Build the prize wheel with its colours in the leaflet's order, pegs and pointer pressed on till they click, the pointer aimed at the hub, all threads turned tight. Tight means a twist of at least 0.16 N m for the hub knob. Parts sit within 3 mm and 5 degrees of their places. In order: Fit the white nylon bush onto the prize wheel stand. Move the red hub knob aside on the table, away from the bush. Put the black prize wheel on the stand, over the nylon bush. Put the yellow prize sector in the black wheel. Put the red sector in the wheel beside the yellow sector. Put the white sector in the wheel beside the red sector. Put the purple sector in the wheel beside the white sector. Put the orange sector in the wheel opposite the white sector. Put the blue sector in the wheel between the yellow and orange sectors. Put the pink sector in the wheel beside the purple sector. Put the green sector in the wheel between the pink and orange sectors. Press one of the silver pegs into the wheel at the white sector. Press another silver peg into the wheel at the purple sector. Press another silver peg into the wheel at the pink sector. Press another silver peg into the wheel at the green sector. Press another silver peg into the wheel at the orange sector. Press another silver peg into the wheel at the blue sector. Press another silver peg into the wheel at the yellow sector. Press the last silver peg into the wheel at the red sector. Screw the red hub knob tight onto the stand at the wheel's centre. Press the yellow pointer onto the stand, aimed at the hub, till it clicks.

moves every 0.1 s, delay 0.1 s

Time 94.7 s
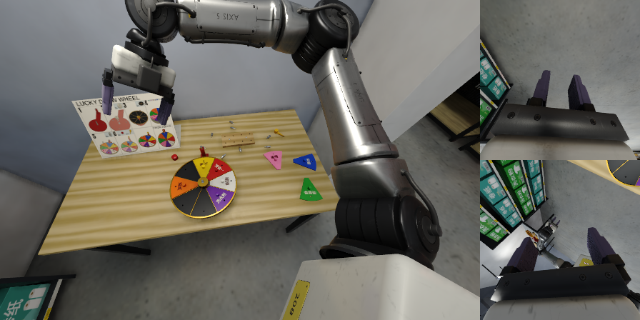C556 R447556315453566441572567518078e550541355 L412640194500600500600500494034e415576114 E444557

R513491501456527500461e542530509
R513492510456527497500
R513494518456526496500
R514498526457526495500
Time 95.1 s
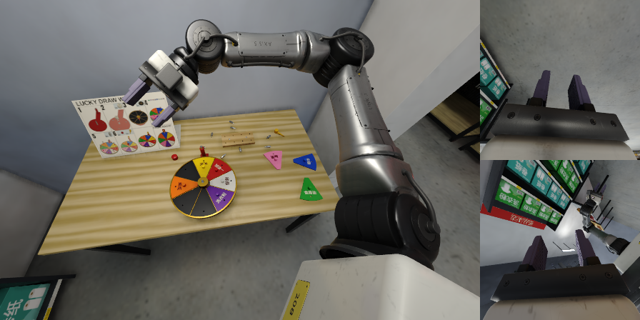C556 R452553316428526436566555448042e568552358 L412640194500600500600500494034e415575114 E444557

R515502533457526493500
R517507539458526493500
R519513543458526493500
R522520546458526492500
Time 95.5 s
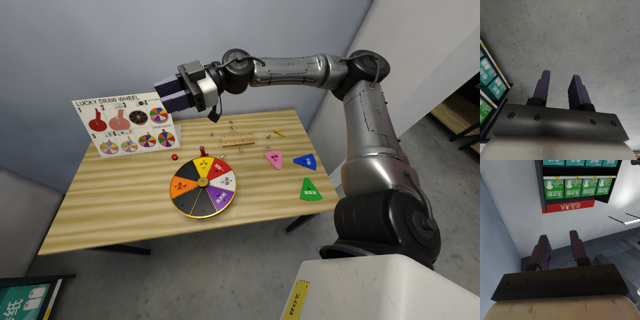C556 R459554331408500461539502408034e585562356 L412640194500600500600500494034e415575114 E444557

R524524547459525492500
R523525541466521494500
R520524534473517495500
R519524530476516495500
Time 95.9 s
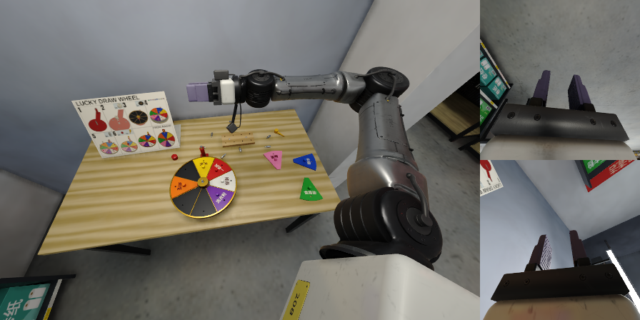C556 R469565349400498495506449414034e598568351 L412640194500600500600500494034e415575114 E444557

R524528533473518495500
R531537538469521495500
R536542538468523495500
R538544535468524494500
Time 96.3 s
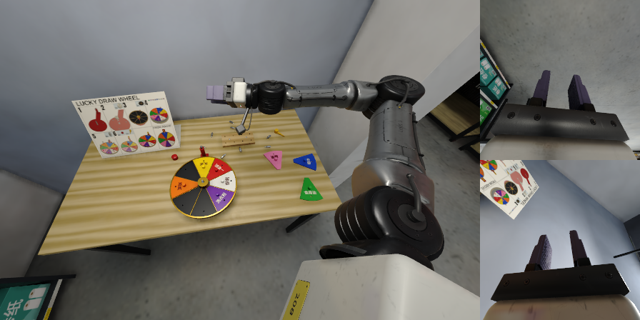C556 R480578364403508522481419445034e608570345 L412640194500600500600500494034e416575114 E444557

R539545531469523495500
R541546528470523495500e518495487 Le500501500
R544547524471523495500
R545547521472524495500
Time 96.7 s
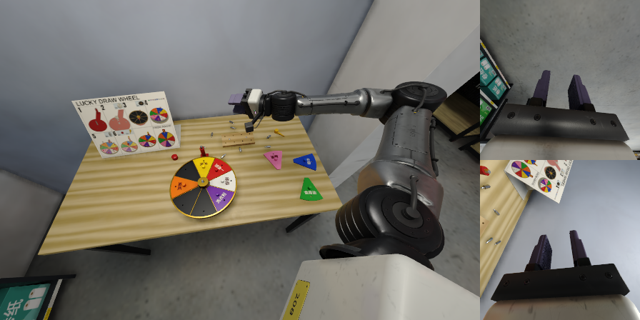C556 R498597377416531545464407496034e616568339 L412640194500600500600500494034e416575114 E444557

R546547517473524496500
R547547514473524496500
R549547510474524496500
R550546506475525496500
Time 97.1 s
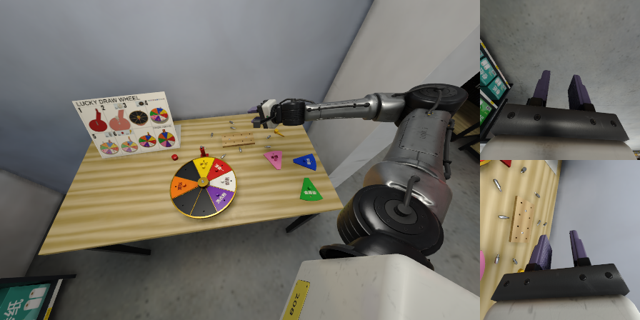C556 R518618384436555553466417545034e621567334 L412640194500600500600500494034e416576114 E444557

R551546502475526496500e511498490
R551545499475526497500
R552544496475527497500
R552543493476527496500
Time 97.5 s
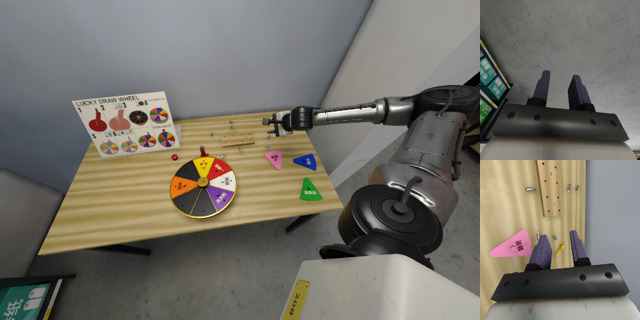C556 R540637384459577549488442581034e625565331 L412640194500600500600500494034e416576114 E444557

R552542490476528496500
R552541487476530496500
R553539485477532496500
R553538483478533495500
